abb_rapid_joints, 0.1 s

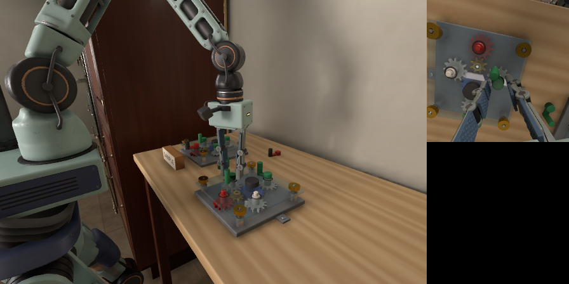R joints -11 30 -42 123 33 38 104, 393 -166 72, 1 -1 -100, -39 92 -1, 33. Torso joints 396. Base. Camera 61 -583 332, 52 79 -32, 82 -56 -4
MoveAbsJ [-11.1,30.1,-41.6,123.0,32.6,37.6,104.0], vmax, fine, tool0;
g_MoveTo 33.0;
Set_torso [396.3];
Set_base [0.0,0.0,0.0];

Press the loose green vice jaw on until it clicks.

MoveAbsJ [-12.0,29.3,-42.6,122.7,31.5,38.7,105.0], vmax, fine, tool0;
g_MoveTo 33.6;
Set_base [0.0,0.1,0.0];
